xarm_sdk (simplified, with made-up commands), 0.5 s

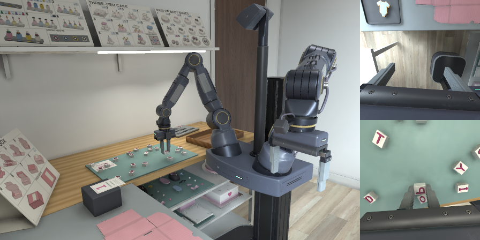R 311 -359 853, 0 0 -100, -100 5 0, 25. L 422 463 1051, 0 0 -100, 0 -100 0, 110. Base. Camera 965 773 1339, -54 -81 -23, -82 56 -4
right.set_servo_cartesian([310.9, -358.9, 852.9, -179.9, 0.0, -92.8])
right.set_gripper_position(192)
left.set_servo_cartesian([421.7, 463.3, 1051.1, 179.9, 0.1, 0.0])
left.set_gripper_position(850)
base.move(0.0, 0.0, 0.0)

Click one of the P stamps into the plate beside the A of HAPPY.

right.set_servo_cartesian([250.1, -434.5, 880.9, -180.3, 0.0, -74.6])
right.set_gripper_position(0)
left.set_servo_cartesian([421.4, 463.2, 1051.2, 179.9, 0.0, 0.0])
